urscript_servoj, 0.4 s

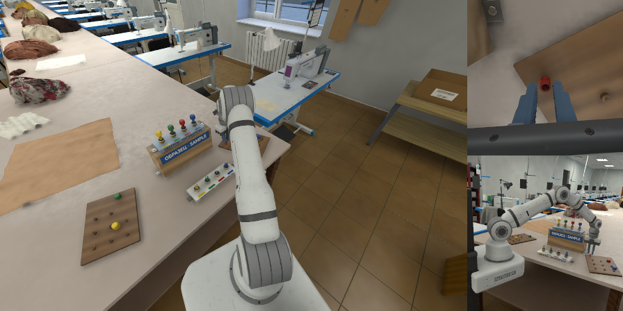R joints 17 56 71 0 54 -35, 699 -202 48, -1 0 -100, 30 -95 0, 19. Torso joints 488. Base. Camera -5 113 730, 61 -32 -73, -46 -89 0
servoj([0.3052, 0.9725, 1.2376, -0.0051, 0.9355, -0.6081])
rq_move(210)
set_torso([0.488])
set_base([0.000, 0.000, 0.0000])

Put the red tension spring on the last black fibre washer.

servoj([0.3052, 0.9941, 1.2333, -0.0051, 0.9180, -0.6078])
